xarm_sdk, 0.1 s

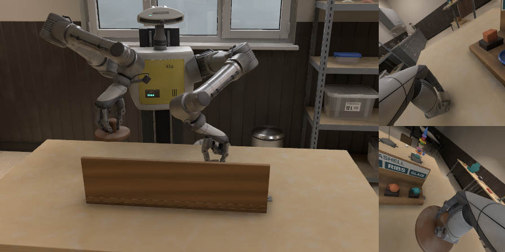R 637 -179 144, 0 0 -100, 64 -77 0, 18, tips 16 33 134, 27 66 135, 5 68 135, -11 47 60. L 696 171 19, 6 0 -100, 4 -100 1, 11, tips 15 -30 134, 17 -65 135, 7 -48 70, -11 -45 63. Base. Camera 1836 -20 601, -93 8 -36, 9 100 -1
right.set_servo_cartesian([637.4, -178.8, 143.6, 179.9, -0.1, 39.9])
right.set_gripper_position(150)
right.move_thumb(15.6, 32.6, 134.0)
right.move_index(26.7, 66.0, 135.2)
right.move_middle(5.3, 68.3, 135.2)
right.move_ring(-10.8, 47.1, 60.1)
left.set_servo_cartesian([696.4, 170.6, 19.2, 179.6, -3.3, 2.0])
left.set_gripper_position(87)
left.move_thumb(15.1, -29.5, 133.9)
left.move_index(16.9, -64.5, 135.0)
left.move_middle(7.2, -48.2, 70.3)
left.move_ring(-10.7, -45.2, 62.7)
base.move(0.0, 0.0, 0.0)

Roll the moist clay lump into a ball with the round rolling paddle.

right.set_servo_cartesian([637.6, -178.7, 143.6, 179.9, -0.1, 39.9])
right.set_gripper_position(29)
right.move_thumb(14.6, 64.4, 121.0)
right.move_index(22.9, 51.0, 129.3)
right.move_middle(5.4, 50.6, 127.2)
right.move_ring(-10.8, 46.4, 60.4)
left.set_servo_cartesian([696.8, 171.3, 18.2, 179.8, -3.6, 2.1])
left.set_gripper_position(172)
left.move_thumb(13.6, -21.5, 134.0)
left.move_index(16.4, -79.6, 135.6)
left.move_middle(7.2, -46.7, 76.9)
left.move_ring(-10.7, -43.7, 68.9)
